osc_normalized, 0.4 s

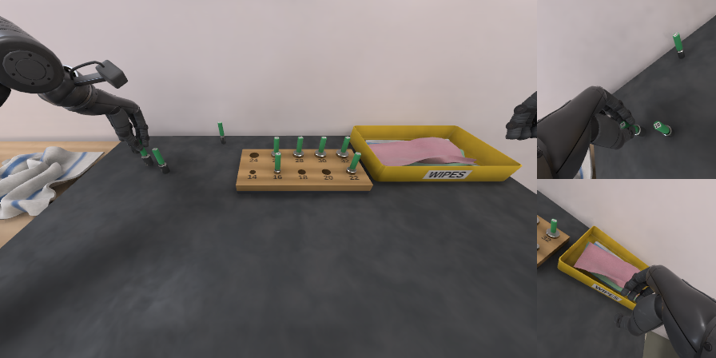R 521 -418 159, 0 0 -100, 100 -5 0, 31, tips 15 24 124, 21 70 125, 4 70 125, -13 71 122, -28 72 109. L 651 313 70, 0 0 -100, -100 -1 0, 3, tips 15 -38 124, 21 -53 125, 3 -59 125, -13 -51 121, -27 -53 109. Base. Head 0 22. Camera 274 0 305, 73 0 -68, 0 -100 0

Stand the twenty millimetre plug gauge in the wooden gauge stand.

[0.000, 0.000, 0.000, 0.000, 0.000, 0.000, 0.35, 0.000, 0.000, 0.000, 0.000, 0.000, 0.000, 0.000, 0.000, 0.000, 0.000, 0.000, 0.000, 0.000, 0.000, 0.000, 0.001, 0.003, 0.165, 0.000, 0.000, 0.000, 1.00, -0.005, -0.017, -0.003, -0.005, 0.008, -0.003, 0.004, 0.013, -0.002, 0.000, 0.000, 0.000, 0.000, 0.000, 0.000, 0.000, 0.000, 0.000, 0.000, 0.000]
